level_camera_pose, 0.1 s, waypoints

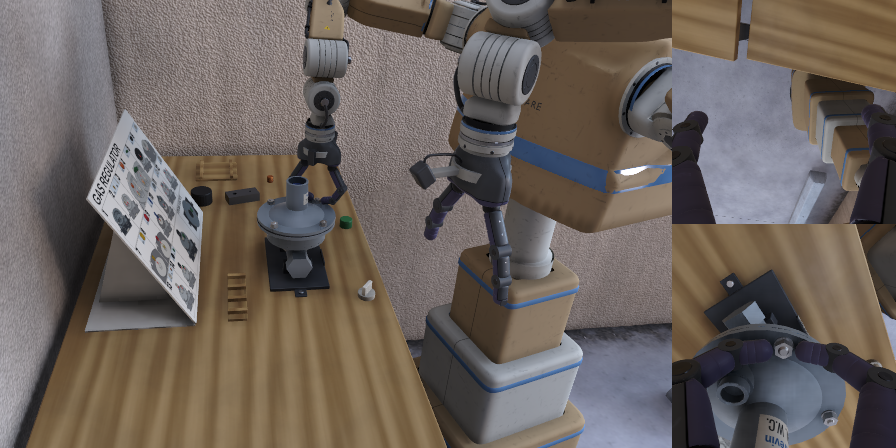R -8 594 1131, 0 100 1, 92 0 -39, 17, tips 0 -17 130, 0 16 131. L 178 393 617, 0 100 0, -40 0 91, 126, tips 0 75 146, 0 -74 147. Base. Camera 714, 3 49 87, 100 -5 0
R498648533500600501592500461017t500500500i500500500 L544598404500600500460500591126t500500500i500500500 B500500500

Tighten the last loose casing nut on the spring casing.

Ri500500499
